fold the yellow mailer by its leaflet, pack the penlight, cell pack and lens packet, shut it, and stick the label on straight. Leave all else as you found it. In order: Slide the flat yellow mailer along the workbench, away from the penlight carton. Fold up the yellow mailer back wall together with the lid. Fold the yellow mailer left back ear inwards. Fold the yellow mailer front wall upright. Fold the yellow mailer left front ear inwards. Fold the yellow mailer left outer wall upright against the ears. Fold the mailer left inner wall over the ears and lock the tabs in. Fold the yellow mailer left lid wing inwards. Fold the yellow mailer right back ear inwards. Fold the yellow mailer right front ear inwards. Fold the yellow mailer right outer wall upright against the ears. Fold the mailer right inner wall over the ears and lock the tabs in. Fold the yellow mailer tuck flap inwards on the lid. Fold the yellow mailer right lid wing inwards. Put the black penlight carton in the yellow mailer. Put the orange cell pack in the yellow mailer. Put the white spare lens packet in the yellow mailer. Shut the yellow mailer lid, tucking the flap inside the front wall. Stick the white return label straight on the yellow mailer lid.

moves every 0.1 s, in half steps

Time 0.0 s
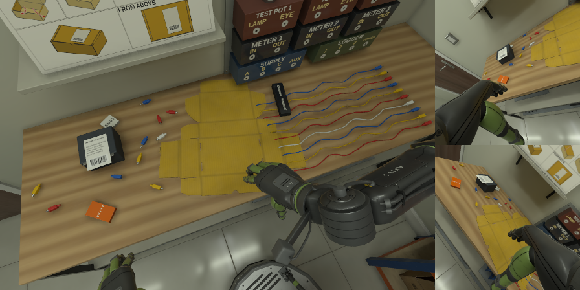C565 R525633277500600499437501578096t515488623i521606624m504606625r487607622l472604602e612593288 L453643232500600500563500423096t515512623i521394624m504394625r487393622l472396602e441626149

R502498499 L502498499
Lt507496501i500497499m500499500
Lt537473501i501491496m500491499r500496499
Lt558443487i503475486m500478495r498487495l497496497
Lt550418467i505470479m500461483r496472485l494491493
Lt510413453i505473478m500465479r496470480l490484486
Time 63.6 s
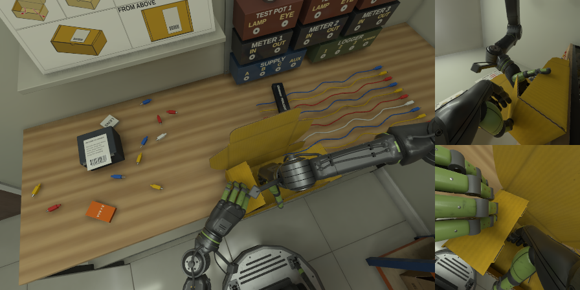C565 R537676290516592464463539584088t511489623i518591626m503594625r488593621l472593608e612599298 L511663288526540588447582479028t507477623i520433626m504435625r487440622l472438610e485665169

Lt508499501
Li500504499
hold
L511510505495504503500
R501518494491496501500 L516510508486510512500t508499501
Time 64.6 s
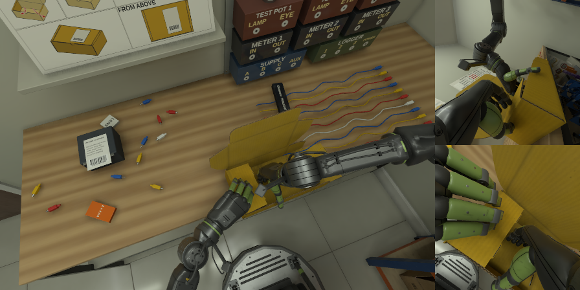C565 R537676290512592462458539582089t515490623i519592626m502594624r488593621l472593608e616600297 L514664290524562575428563471032t505485623i521437625m504437625r487442621l473440610e460653178

L519518509475514520500e461466552
R504518495 L517520507472512520500
L516520508472512520500
L515524507471512518500i500501500
L513528505470510516500
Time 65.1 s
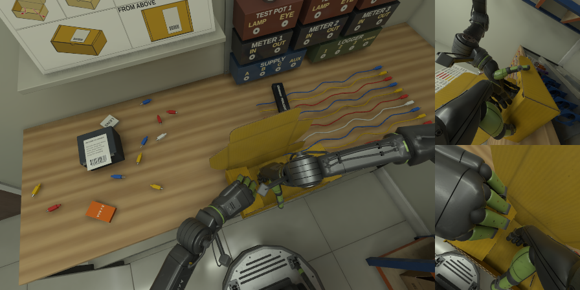C565 R537676290510592462457539582089t515489623i520592626m502594624r488593621l472593608e617600297 L515668291516581557415540467037t507489624i521436625m504437625r487442621l473440610e453646192

L512530506470508516500
L512530506470508516500
L511528505475506513500
L508520501486504508500
hold
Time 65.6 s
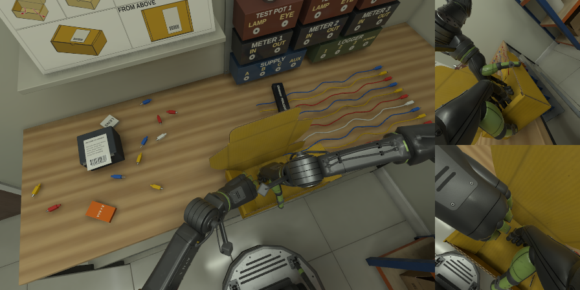C565 R537676290510592462457539582089t516489623i520592626m502594624r488593621l472593608e617600297 L515673291507592538409521464038t510490625i521436625m504437625r487442621l473440610e455644203

hold
hold
L504512499494500499500t503484499i500502500
L503516500490502503500t503470496i500506499m500503499
L500516500489502505500t503471495
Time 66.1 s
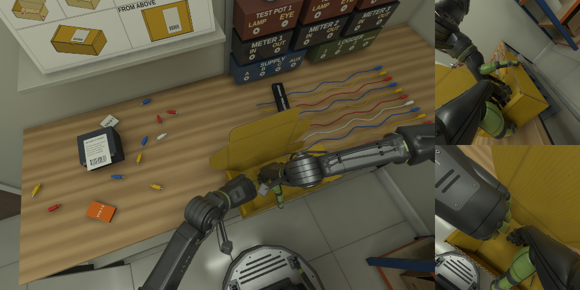C565 R537676290510592462457539582089t516489623i520592626m502594624r488593621l472593608e617600297 L515674291505594534408518464034t510487624i521437625m504438625r487442621l473440610e455643204

L501514502487502506500t503472495i500507498m500503499
L504514502486502505500i500507498m500503499
L507514503486502505500m500503499
L507514503486502505500t503477495i500506498
L506512501486502505500t503477494
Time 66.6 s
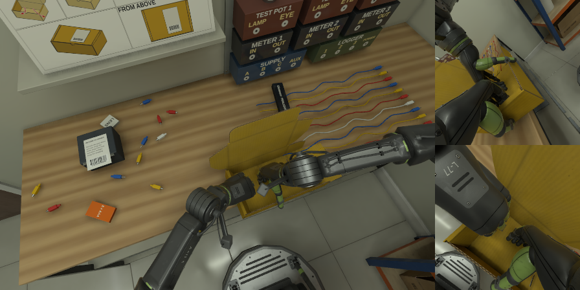C565 R537676290510592462457539582089t516489623i520592626m502594624r488593621l472593608e617600297 L513676290499597523407508463020t509477623i521442624m504442624r487442621l473440610e455642209

L506510501488502504500t503477494i499505498
L506510501488502504500t503478494m500501499
L506508501490502503500t503478494i500505498
L506506501492502503500t504478494
L506504501496502501500i500505499m500501500
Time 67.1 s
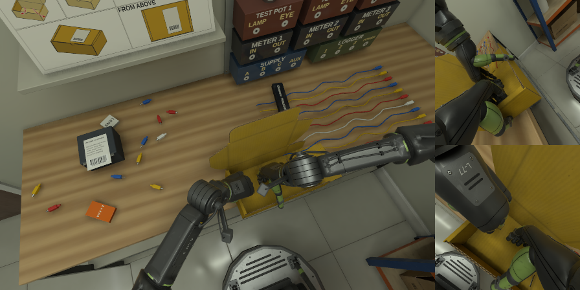C565 R537676290510592462457539582089t516489623i520592626m502594624r488593621l472593608e617600297 L512677290494599514407500463012t508471622i521445623m504443623r487442621l473440610e456640213

L507502500t504476493i499508498m500504500r500504500l500503500
L507500500t504475492i499509497m500505499l500504500
Lt504474491i499510497m500506499r500505500l500505499
L511498502t504473490
L512496504t504472489i500509497m500504499l500502500
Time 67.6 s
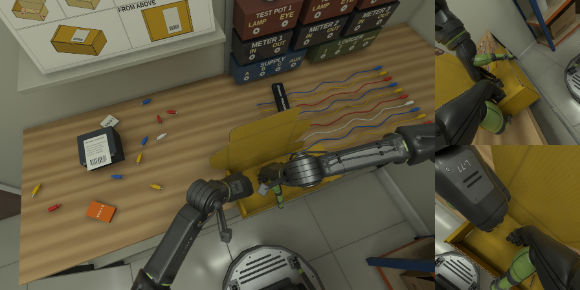C565 R537676290510592462457539582089t516489623i520592626m502594624r488593621l472593608e617600297 L511677290494599513407500463004t508468622i520449623m504448623r487447621l473445609e456640213

L512496504t504471488r500501500
L511496502t504470487i500509496
Lt504469487m501504498
Lt504468486
Lt504467485i499510495m501505497
hold
Lt502475491i499508496m500504498
Lt501491498i499503499m500501500
Lt500501500i500499500m500499500r500499500l500499500
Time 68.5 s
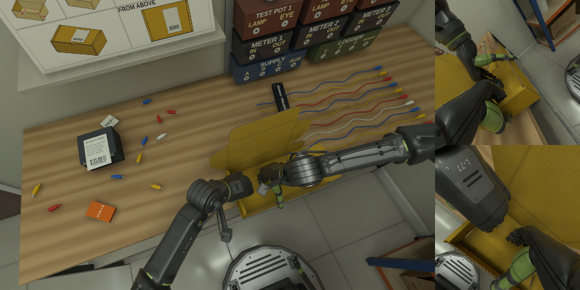C565 R537676290510592462457539582089t516489623i520592626m502593624r488593621l472593608e617600297 L511677290495599513407500463006t508470623i521450623m505449623r487448622l473446609e456640213

Lt500502499i500496500m500496500r500496500l500496500
L507498503t500501499
Li500498500
Lt500496499
Lt500495499
L500494500t500494499
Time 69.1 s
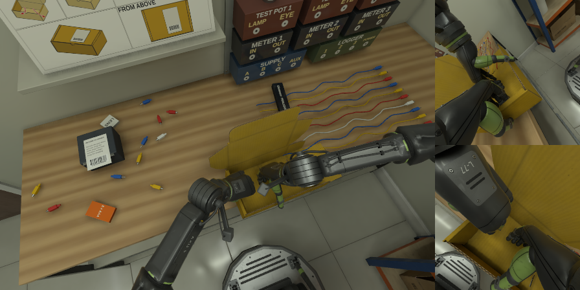C565 R537676290510592462457539581089t516489623i520592626m503593624r488593621l472593608e617600297 L512676290495599513407500464016t508476623i521445624m505445623r487444622l472442609e456640213

L497470500t507492500i500497501m500496502r500501500l500501500
L492442499t508487499i499501500m500498501
L490430497t507482497i499506498m500502500
L489436495t501486497i499508497m500502499
L483460490490500497500t498492498i500505499m500502500r500502500l500502500
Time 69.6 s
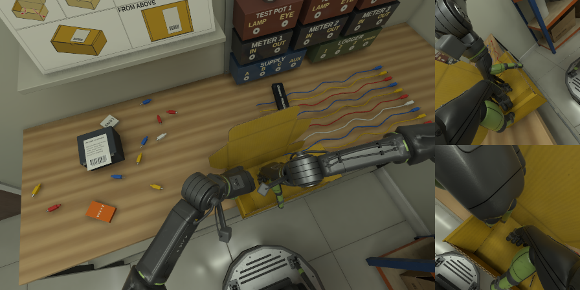C565 R537676290510592462457539581089t516489623i520592626m502593624r488593621l472593608e617600297 L510663289495599514407501464003t515463622i521447623m505444624r487445622l472443609e453635215

L478488483484500494500t501500500i500499501r500503500l500503500
L484510487487500495500t501508503i501488503m499493502r500492500l500494500
L494522495i501487503l501494499
L498530497i501486503l501494499
L498536497i501485504m500494502l500495500
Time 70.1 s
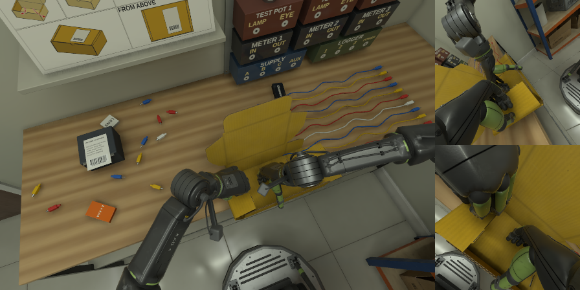C565 R537676290510592462457539581089t516490623i520592626m502594624r488593621l472593608e617600297 L508661287499600507407502463009t515468624i521446622m504443623r487438622l473439609e452634215

L497544495i501483504m500493503
L495548496i501481505m500491503
L494550495i501479506m500490504
Li501478506m500489505
R498502504500500500500 L498502504500500500500i501477507m500488506
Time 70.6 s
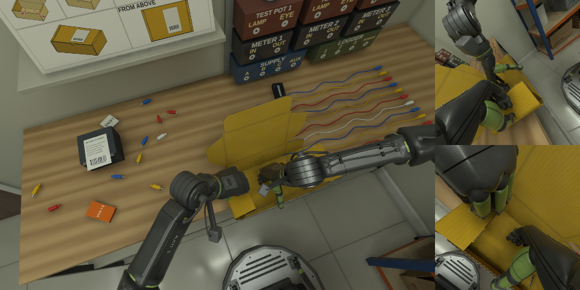C565 R538676290510592462457539582088t516491623i520593626m503595624r488593621l472593608e617600297 L507662287500600508407503463010t515469624i521445621m504442622r487437622l473435609e452634214

L499502506i501476507m500488506
Li501483503m500496502
Li500495500m500504498
Li499500500m499506498
Li499504500m500507498
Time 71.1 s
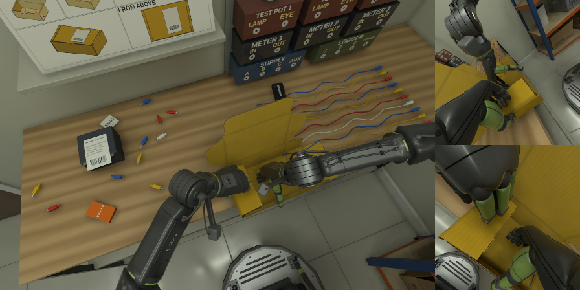C565 R537676291510592462457538582090t515490623i521596625m503595625r488593621l472593608e617600297 L507661288501600508407504463026t515469624i521422628m504435626r487437622l473435609e452634214

Lt500504500i500503499m500499499r500495500l500495500
R502508499 L496508498508498497500t500514500i500494498m500487500r501489500l500488500
R502516499 L492512496519494492500i500493498r500489500l500488500
R502522499 L491512494524492488500i499494498m500491500r500491500l500491500
R502526496 L494510495525494487500
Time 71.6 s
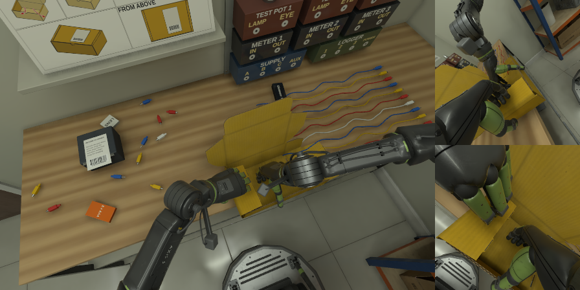C565 R537676291509593463457537582090t515488623i521594626m503593625r488593621l472593608e617600297 L507662287507598519409514461046t515482624i521418626m504424626r487425622l472423609e450637206

L496510498525494487500i500501499
R505526497 L496510501525494487500i500502500
L496512501525492487500i500503500
L496514501525492487500i500504500
L497514502525494487500i500504500
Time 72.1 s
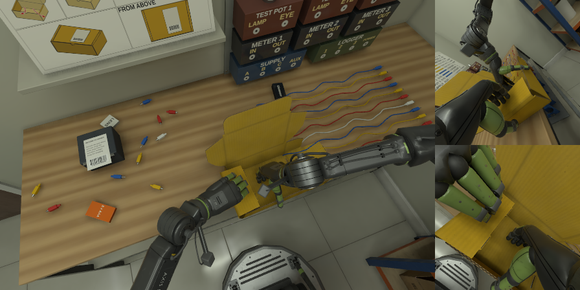C565 R537677291508593465456535583091t515487622i521593626m503592625r488593621l472593608e617600297 L506664287517589543414535462046t515483624i521419625m504424625r487423622l472421609e450642192

L498514504525494487500i500505500
L502516506525492487500i500505500
L505516507525492487500
L502512506526490484500i500505501
L497508507526486482500
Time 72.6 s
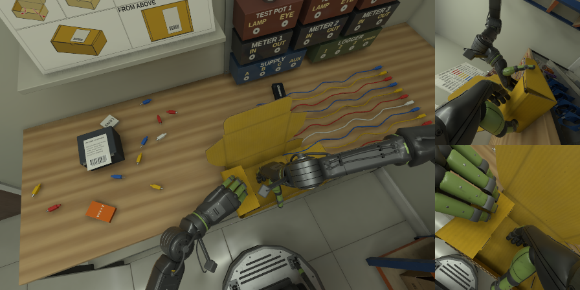C565 R537677291508593465456535583091t515487622i521593626m503592625r488593621l472593608e617600297 L507665288526572564423555468044t515483624i521423625m504424625r487423622l472421609e455649181

L496506508525484480500i500504500
L496506508525484480500i500502500
L495506506527484479500
L496504505525484477500t500499500
L497504507519482475500i500498500
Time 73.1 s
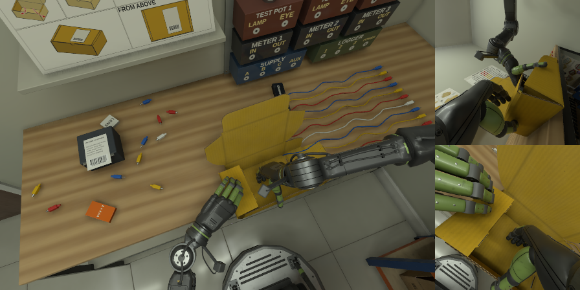C565 R537677291508593465456535583091t515487622i521593626m503592625r488593621l472593608e617600297 L506665290528549583441577474043t515484624i521426626m504424625r487423622l472421609e476662172

L496504508510482473500
L493506507499484471500t500498500i500498500
L493506507492484469500
L493504507491484467500t501498500
L492504506490484468500
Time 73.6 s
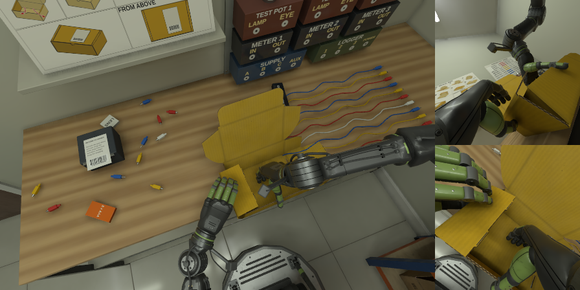C565 R537677291508593465456535583091t515487622i521593626m503592625r488593621l472593608e617600297 L504666291527541587470590467044t514483624i521424626m504424625r487423622l472421609e490667169

L492504506490484468500
L493504507490484468500e541506493
L493506507490484468500e540506494
L492504506490484468500t502500500
L492504506490484468500
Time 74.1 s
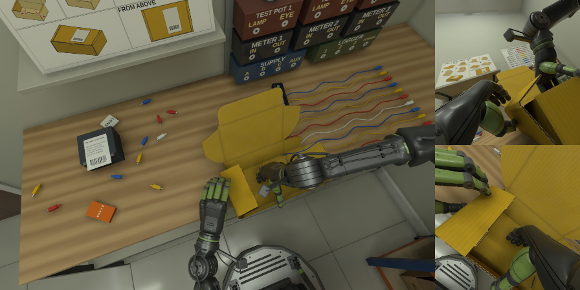C565 R537677291508593465456535583091t515487622i521593626m503592625r488593621l472593608e617600297 L502667292526541587504590456043t514482624i521424626m504424625r487423622l472421609e499668166

L493504507491484467500
L493504507491484467500
L492506506490484468500
L493504507490484468500
L493504507491484470500t502500500
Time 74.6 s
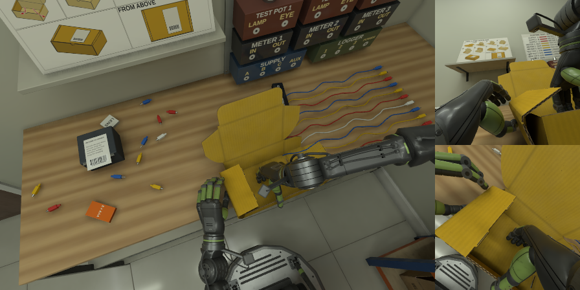C565 R537677291508593465456535583091t515487622i521593626m503592625r488593621l472593608e617600297 L500668292526541587534581452043t515483624i521424626m504424625r487423622l472421609e506668165

L493504507491484470500
L493504507490484468500
L493504507491484467500
L493502507491484467500
L493502507490484468500t504498500
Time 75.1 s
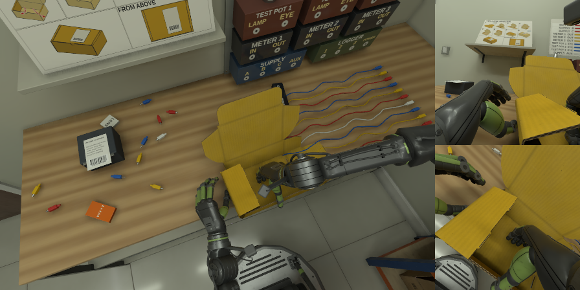C565 R537677291508593465456535583091t515487622i521593626m503592625r488593621l472593608e617600297 L497669293525541588566559453044t514484624i521424626m504424625r487423622l472421609e511669165

L493502507490484468500
L493502507491484467500
L494502509491484467500
L493502510491484467500t504500500e510502515
L491502509490486468500e509502516
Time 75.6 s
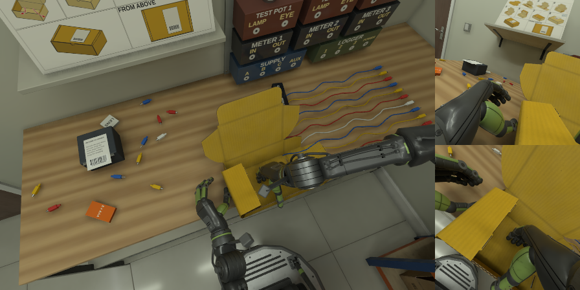C565 R537677291508593465456535583091t515487622i521593626m503592625r488593621l472593608e617600297 L495670294525541588587530461042t515481624i521424626m504424625r487423622l472421609e515669168

L491502509490488468500e502502516
L493502510490490468500t503502501e480504517
L492502516493506476500e425502512
L492504520497524485500e378496508
L493506522499534491500t502503500e363484511
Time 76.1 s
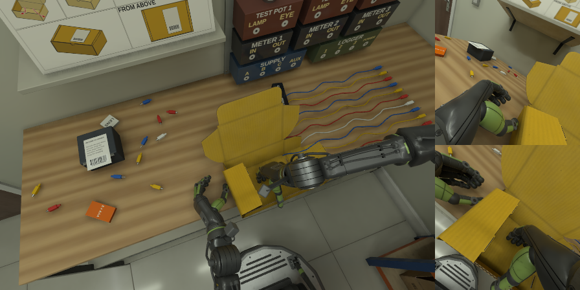C565 R537677291508593465456535583091t515487622i521593626m503592625r488593621l472593608e617600297 L494671296534541585592507460042t516481625i521424626m504424625r487423622l472421609e501669171

L495506523499536491500e367472516
L496504525499536491500t501503500e371458522
L497504524500536493500t500503500e378450528
L496502515501524494500e419462521
Lt500502500
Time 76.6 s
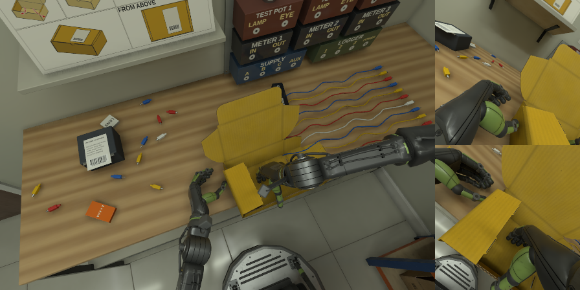C565 R537677291508593465456535583091t515487622i521593626m503592625r488593621l472593608e617600297 L494672301563537568573500432044t517484624i521424626m504424625r487423622l472421609e469659177

hold
Lt499501501
L501500504t500505501i500496500m500496500r500496500l500497500
L501502512500514500500t500508500i500494500m500495500r500495500l500495500
L501502519500530500500t500508500i500495500
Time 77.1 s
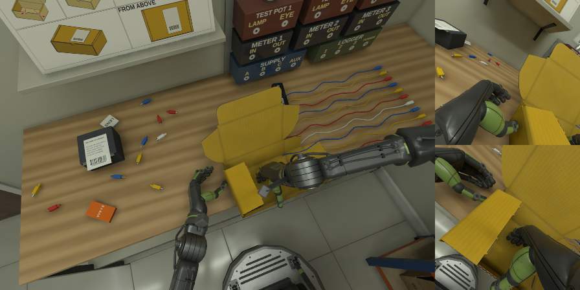C565 R537677291508593465456535583091t515487622i521593626m503592625r488593621l472593608e617600297 L494672302569537563567500426051t515486625i521420626m504420626r487419622l472417609e465656179

L498502521500532497500t500508500
L498502518500528497500t500506500
L499502516500526500500
L500500514500526500500
L501502512500526500500t501501500
